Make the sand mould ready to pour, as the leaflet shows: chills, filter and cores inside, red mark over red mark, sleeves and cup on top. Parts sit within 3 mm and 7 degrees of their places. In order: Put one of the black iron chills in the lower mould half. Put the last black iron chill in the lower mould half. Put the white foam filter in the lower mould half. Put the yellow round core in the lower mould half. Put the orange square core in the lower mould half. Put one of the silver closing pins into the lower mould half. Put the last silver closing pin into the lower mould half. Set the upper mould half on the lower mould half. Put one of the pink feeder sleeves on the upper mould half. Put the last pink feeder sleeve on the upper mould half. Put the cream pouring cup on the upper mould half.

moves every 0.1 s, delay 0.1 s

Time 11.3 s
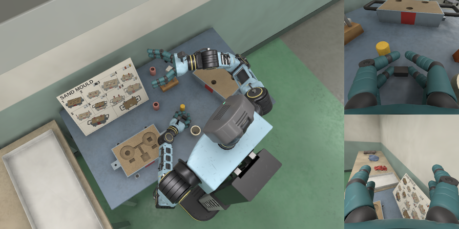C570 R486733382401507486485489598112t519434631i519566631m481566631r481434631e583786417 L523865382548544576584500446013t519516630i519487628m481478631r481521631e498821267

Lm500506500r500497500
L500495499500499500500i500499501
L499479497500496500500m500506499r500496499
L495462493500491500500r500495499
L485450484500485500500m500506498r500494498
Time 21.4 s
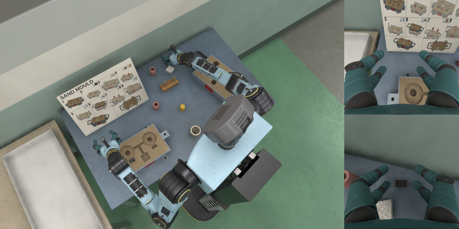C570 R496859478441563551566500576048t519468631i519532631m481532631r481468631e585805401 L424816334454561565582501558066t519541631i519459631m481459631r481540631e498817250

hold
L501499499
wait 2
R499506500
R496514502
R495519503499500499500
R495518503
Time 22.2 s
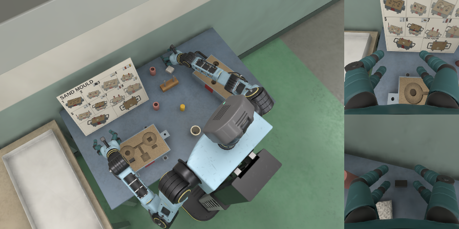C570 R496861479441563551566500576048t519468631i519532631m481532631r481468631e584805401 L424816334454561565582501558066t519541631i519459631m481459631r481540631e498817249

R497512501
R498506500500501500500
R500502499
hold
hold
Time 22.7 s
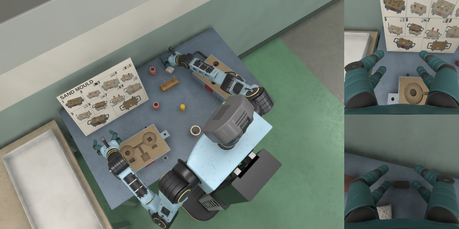C570 R494865479442563551566500575048t519468631i519532631m481532631r481468631e579804401 L424816334454561565582501558066t519541631i519459631m481459631r481540631e498817249

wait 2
Rt500506500i500494500m500494500r500506500
Rt500512500i500488500m500488500r500512500
Rt500512500i500488500m500488500r500512500
Rt500502499i500495499m500495499r500505499
Rt500506498i500489497m500489497r500511497
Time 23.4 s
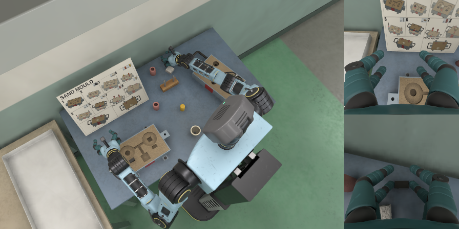C570 R494865479442563551566500575026t519479631i519522631m481522631r481478631e578804401 L424816334454561565582500558066t519541631i519459631m481459631r481540631e498817249

Rt500510497i500484494m500483494r500517494
Rt500512497i500483494m500481493r500519493
hold
Rt500502499i500497499m500483494r500517494
Rt500491504i500514506m500498501r500502501
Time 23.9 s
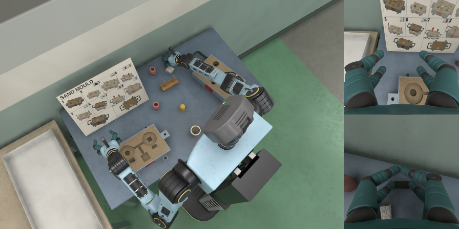C570 R494865479442563551566500575000t519490627i519505625m481520630r481480630e578804401 L424816334454561565582500558066t519541631i519459631m481459631r481540631e498817249

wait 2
Rm500496500r500504500
Rm500495499r500505499
hold
R501498498m500494499r500506499
R502487494500501500500m500494498r500506498e511503499
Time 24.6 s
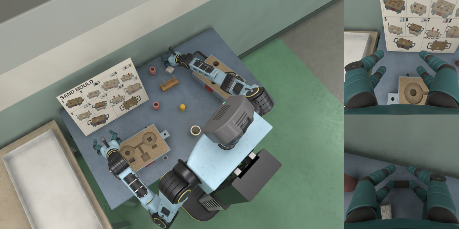C570 R494865479442563551566500575021t519481631i519519631m481521632r481479632e578804401 L424816334454561565582500558066t519541631i519459631m481459631r481540631e498817249

R503474487500503500500m500493498e522508495
R507462475500506500500r500507498
R510457462500509500500m500493498
R514456454500511500500m500492498r500508498
R515457450501512501500m500492497r500508497
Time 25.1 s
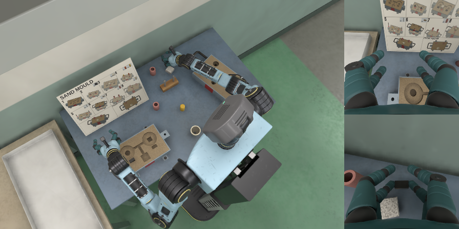C570 R496857473445564553569500572021t519481631i519519631m481521632r481479632e587807398 L424816334454561565582500557066t519541631i519459631m481459631r481540631e498817249

R515458449501513501500
R515459448501513501500m500491497r500509497
R514462450500512500500e512512474
R513466455500511500500r500510497
R510476468m500490497
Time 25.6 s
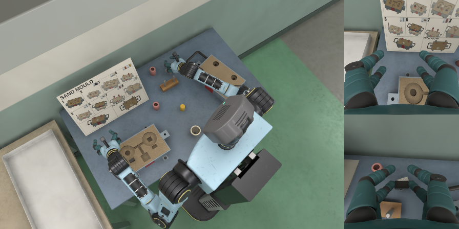C570 R502841454453563562580500560021t519481631i519519631m481521631r481479631e596815386 L424816334454561565582500557066t519541631i519459631m481459631r481540631e498817250

R506486482
Rm500489497r500511497
hold
Rm500489496
Rm500488496r500512497
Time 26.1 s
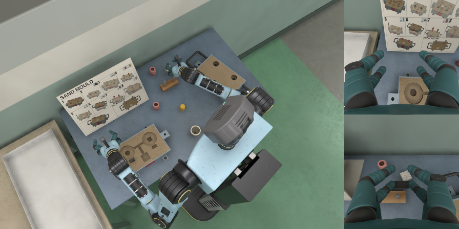C570 R504835446457563565583500555021t519481631i519519631m481521632r481479631e597816383 L424816334454561565582500557066t519541631i519459631m481459631r481540631e498817250

hold
Rm500488496r500513496
hold
R501500499m500487496
Rr500514496
hold
Rm500486496r500514495
R501499499
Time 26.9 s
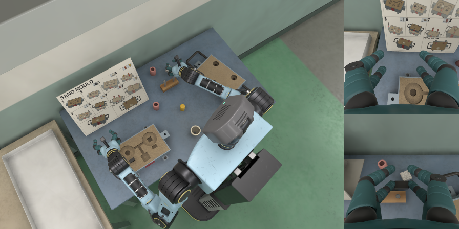C570 R504835446457563565583500555021t519481631i519519631m481521631r481479632e597816383 L424816334454561565582500558066t519541631i519459631m481459631r481540631e498817250

Rr500515495
Rm500485495r500515495
B499502504
Rm500484495 B497508515
B493516532
Rr500516495 B489524548
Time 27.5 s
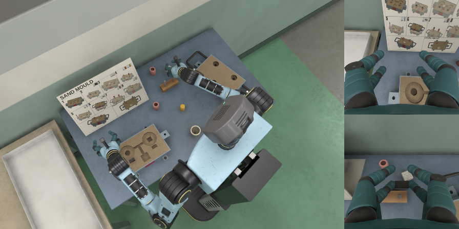C570 R502835445456563564582500557021t519481631i519519631m481521632r481480631e596816382 L424816331453561564581501559066t519541631i519459631m481459631r481540631e498817247

Rm500483494r500516494 B486531560
B484535569
B483537573
Rr500517494 B483536573
Rm500482494 B484534567
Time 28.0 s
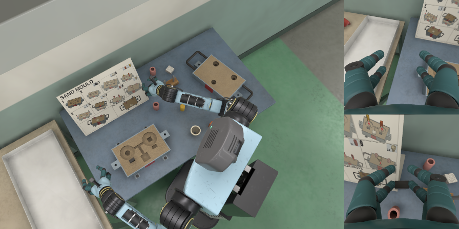C570 R467835412444563553569500573021t519481631i519519631m481521632r481480631e573816371 L415816284441561553567500575066t519541631i519459631m481459631r481540631e506817219

B487529557
Rm500482493r500517493 B490522543
Rm500481493r500518493 B494514527
hold
hold
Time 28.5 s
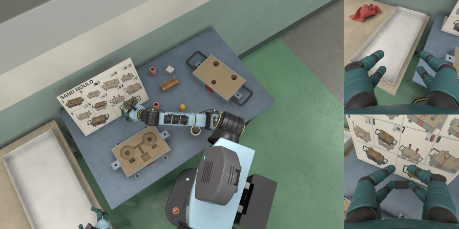C570 R445835378435563542554500584021t519481631i519519631m481520631r481480631e555816358 L417816243432561541552500585066t519541631i519459631m481459631r481540631e518817196

hold
Rm500480493r500519493
Rm500480492
hold
hold
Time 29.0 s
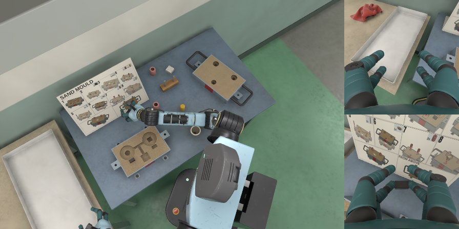C570 R445835379435563542554500584021t519481631i519519631m481520631r481480631e555816358 L417816244432561541552501586066t519541631i519459631m481459631r481540631e518817196

Rm500479492
Rr500520493
Rr500520492
hold
hold
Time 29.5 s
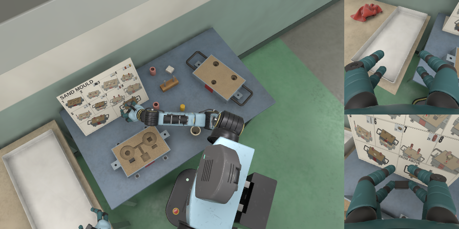C570 R445835379435563542554500584021t519481631i519519631m481520631r481480631e555816358 L417816244432561541552501586066t519541631i519459631m481459631r481540631e518817196

R512503487500504500500m500478491r500521492
R522506473500507500500
R534510459500511500500
R541511451500514500500e525511463
R544512446500515500500m500477491r500522492e526509460
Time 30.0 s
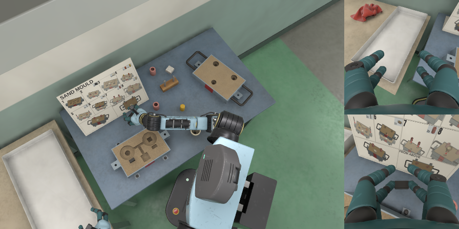C570 R448836375437563544557500582021t519481631i519519631m481520631r481480631e559818353 L417816244432561541552501586066t519541631i519459631m481459631r481540631e518817196

R545513444501516500500r500522491e526507459
R545514444501516500500e525504458
R545514445500516500500e524502458
R544515447500516500500r500523491e522499461
R541516451500515500500m500477490e519498464
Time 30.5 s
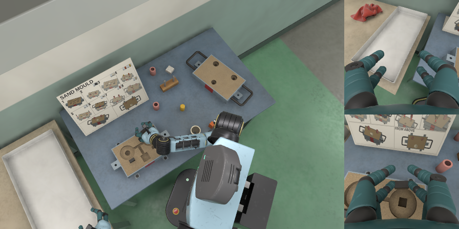C570 R467842353447563557573500568022t519481631i519519631m481520631r481480631e569821338 L417816243432561541552500586066t519541631i519459631m481459631r481540631e518817196

R533520461501512500500m500476490
R524523471500509500500
R515518483r500524490
R508511492500503500500
hold
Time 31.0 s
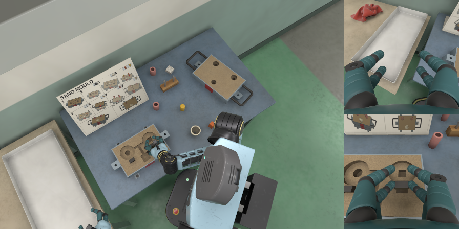C570 R478849339456563564583500556022t519481631i519519631m481520631r481480631e575820328 L417816243432561541552500586066t519541631i519459631m481459631r481540631e518817196

Rm500475490
Rr500525490
hold
Rm500475489r500525489
hold
R501500501r500526489
hold
Rm500474489
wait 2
R502501501
R502503500m500474488r500527488
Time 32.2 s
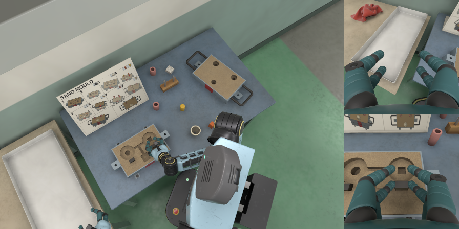C570 R479851338457563565584500555022t519481631i519519631m481520631r481480631e575820327 L417816243432561541552500586066t519541631i519459631m481459631r481540631e518817196

R502505500
R501507500m500473488
R501507500r500528488
R501507500
R501507500
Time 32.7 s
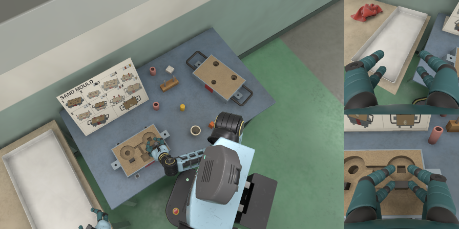C570 R480853338457563565584500555022t519481631i519519631m481520631r481480631e575820327 L417816243432561541552500586066t519541631i519459631m481459631r481540631e518817196

R501506500r500528487
hold
R501502501m500472488
Rr500529487
Rm500472487
hold
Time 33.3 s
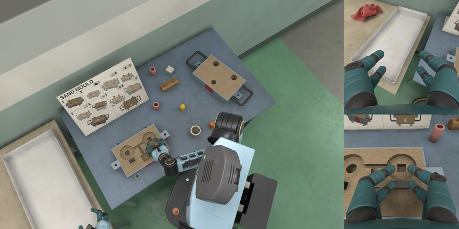C570 R480855338457563565584500555022t519481631i519519631m481520631r481480631e575820327 L417816243432561541552500586066t519541631i519459631m481459631r481540631e518817196

hold
Rt500489500i500512500m500483491r500518491
Rt500478500i500522500m500496496r500506495
Rm500499497r500502496
Rm500503497r500498497
Rm500506499r500495499
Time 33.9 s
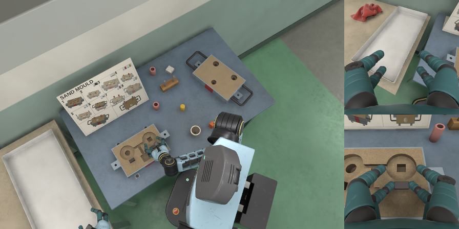C570 R480855338457563565584500555060t519461632i519537631m481522629r481478629e575820327 L417816243432561541552500586066t519541631i519459631m481459631r481540631e518817196

Rm500509500r500492500
Rm500514502r500487502
Rm500514503r500486503
Rr500488502
Rm500506501
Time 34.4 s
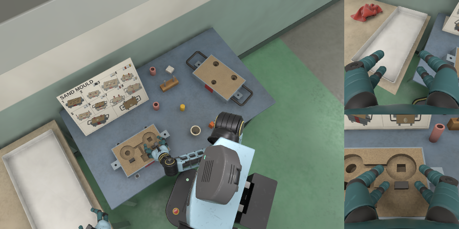C570 R480855338457563565584500555065t519459631i519540631m481537631r481464630e575820327 L417816243432561541552500586066t519541631i519459631m481459631r481540631e518817196

hold
hold
hold
R503483506500499500500t500501500i500497500m500497500r500503500
R504467514499498500500t500506499i500490499m500490499r500510499e506499508
R508458531499497499500t500502500i500497500m500497500r500504500e511498518
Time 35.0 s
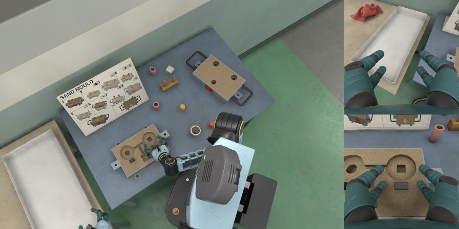C570 R480853339457563565583500555063t519460631i519539631m481539631r481461631e575820328 L417816243432561541552500586066t519541631i519459631m481459631r481540631e518817196

R511460548499496499500t500508499i500489499m500489499r500511499e516496528
R514468562499496499500t500501500i500502500m500502500r500498500e520493536
R514474569499495499500t500499500e521490541
R512479573499495499500e519488543
R509482575499495499500e516486543
